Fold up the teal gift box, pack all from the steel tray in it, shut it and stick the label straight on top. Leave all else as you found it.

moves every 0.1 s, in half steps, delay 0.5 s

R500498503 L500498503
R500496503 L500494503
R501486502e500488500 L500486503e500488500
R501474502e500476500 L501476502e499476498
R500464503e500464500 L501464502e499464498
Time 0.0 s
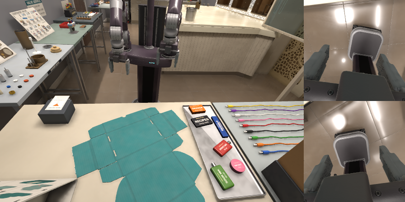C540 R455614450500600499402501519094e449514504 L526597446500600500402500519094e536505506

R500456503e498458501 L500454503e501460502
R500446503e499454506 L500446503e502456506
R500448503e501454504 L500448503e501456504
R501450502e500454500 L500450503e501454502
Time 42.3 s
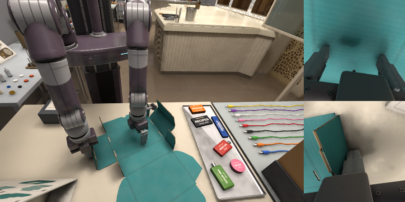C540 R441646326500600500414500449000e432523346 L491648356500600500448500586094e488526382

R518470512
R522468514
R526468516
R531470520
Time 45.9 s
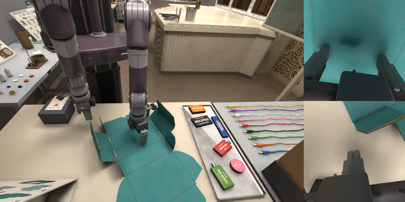C540 R429636368500600500528500404000e436511361 L491648356500600500449500586094e488526382

Re507502485
hold
R502500496 L499516506
R503498490
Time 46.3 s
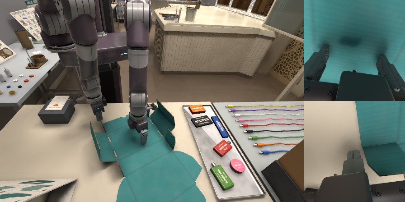C540 R440642374499600500552500415000e446516367 L491648356500600500449500586094e488526382

R505494489 L499516508
R506492491
R504490492
R506484491
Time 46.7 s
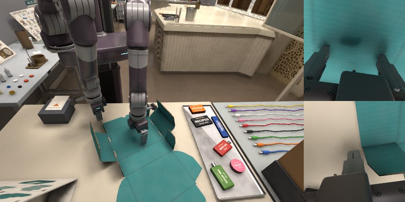C540 R439642374500600500552500414000e447516367 L491648356500600500449500586094e488526382

R508480487
R510474483
R514472478499500498500
R518470473
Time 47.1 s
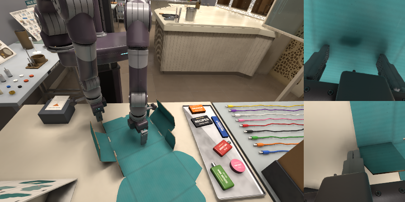C540 R440641372500600500552500414000e446515366 L491648356500600500449500586094e488526382

R520470466
R524472461
R526476457
R528482453
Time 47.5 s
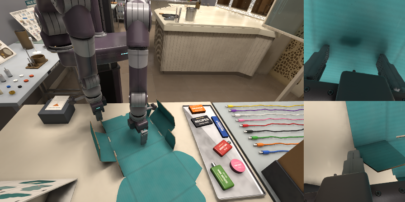C540 R441637370499600501552501414000e445510366 L491648356500600500449500586094e488526382

R533488453
R534496452
R536502453
R531508457
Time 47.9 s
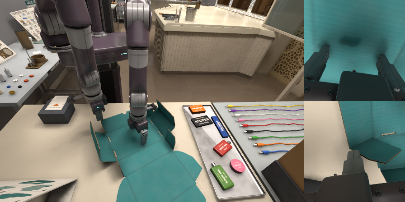C540 R445631364500600501552501414000e443504366 L491648356500600500449500586094e489526382

R525512466
R516512477
R513488476
R516450467496500498500
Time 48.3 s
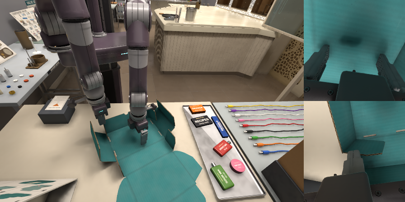C540 R450628356500600501552501414000e442503364 L491648356500600500449500586094e488526382

R525446448492500496500
R541472425491500494500
R552498410488500494500
R555506408485500493500
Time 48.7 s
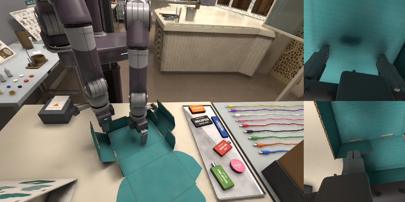C540 R456630347500600501552501414000e444506361 L491648356500600500449500586094e488526382

R555506408484500491500
R555504408483500490500
R551512408487500492500
R546528412491500494500
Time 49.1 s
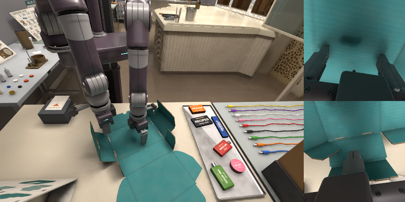C540 R462622336503600496552495414000e442502361 L491648356500600500449500586094e488526382

R533546428496500498500
R520562455504500502500
R510568483509500506500
R505566507509500506500e512576489
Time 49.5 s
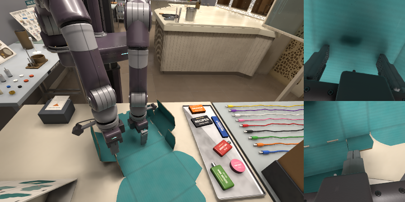C540 R474623316508599486551484415000e444510356 L491648356500600500449500586094e488526382

R501548516508500504500e513544494
R499524513e506520498
Re501506502
R501498502
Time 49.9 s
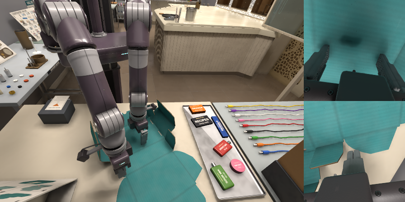C540 R482632301509599486551483416000e446528350 L491648356500600500449500586094e488526382

hold
R500500503 L500516507
R497496507 L503518505
R496494508 L502518503
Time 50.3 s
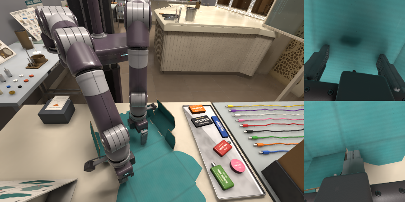C540 R482642302505600492551490415000e448538348 L491648356500600500449500586094e488526383

R497492507
R496490508501502502500
R495484511505502504500
R493478515506500505500
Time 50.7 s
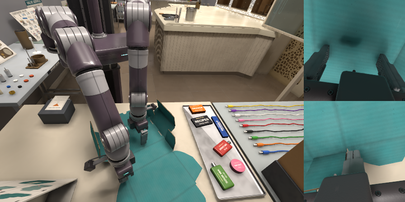C540 R482642302506599491551490415000e448538348 L491648356500600500449500586094e488526382

R490474517509500506500
R488472521509500506500
R484470526508500504500
R481470533
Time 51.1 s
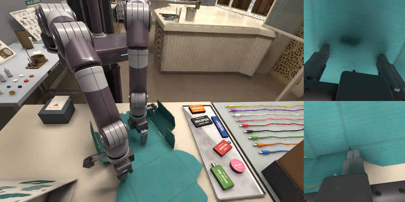C540 R481640304505600492551490414000e448536348 L491648356500600500449500586094e489526382

R478472538505500504500
R477476543504500502500
R474480547499500498500
R474488550495500496500
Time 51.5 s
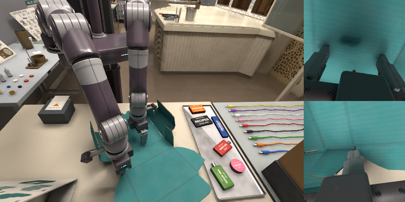C540 R479635307502600497551496414000e448531349 L491648356500600500449500586094e489526382

R475496552493500497500
R475504552493500497500
R478508549493500497500
R481512540495500496500
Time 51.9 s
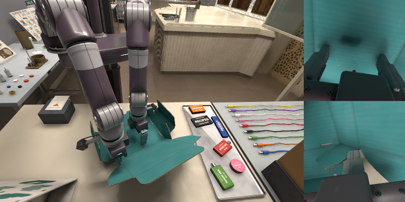C540 R475629314502600497551497414000e447520351 L491648356500600500449500586094e489526382

R485514530496500498500
R489512520 L502498503
R495508511500500500500 L501460504
L501424509
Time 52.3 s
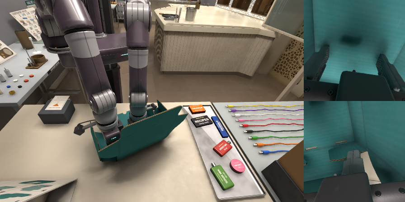C540 R469628324505599491551490414000e446511355 L491648356500600500449500586094e489526382

L504410519
L516422537
L532440556
L541456569
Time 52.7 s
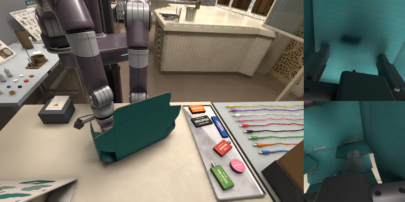C540 R467630329507599488550486415000e446509357 L491647356500600500449500586094e489526383

L546464573
L547468574
L547468574
L537476560
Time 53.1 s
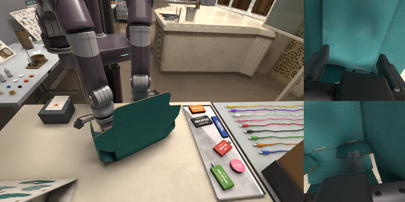C540 R467630330507599488550486415000e446509357 L492632360500600499449501586094e490510387

L517488532
hold
hold
hold
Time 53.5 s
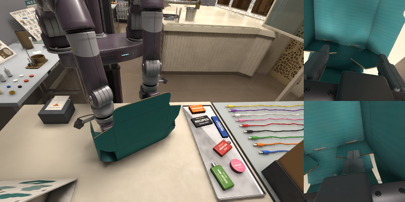C540 R467630330507599488550486415000e446509357 L503623377500600499449501586094e497499395

L492514510500500500464
L488530518
L489530515
L496522508
